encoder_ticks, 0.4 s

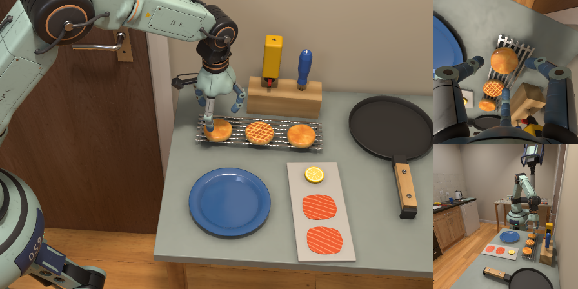R joints -37 32 86 -6 55 -42, 437 331 96, 1 0 -100, 13 99 0, 78, tips 0 -50 147, 39 23 146, -39 23 146. Torso joints 263. Base. Camera 560 -564 1039, -9 64 -76, 99 14 0
1631,2412,3029,1975,2670,1565,78,0,-50,147,39,23,146,-39,23,146,263,0,0,2048

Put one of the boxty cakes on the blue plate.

1633,2419,3031,1975,2660,1564,88,0,-51,147,44,26,147,-44,26,147,263,0,0,2048
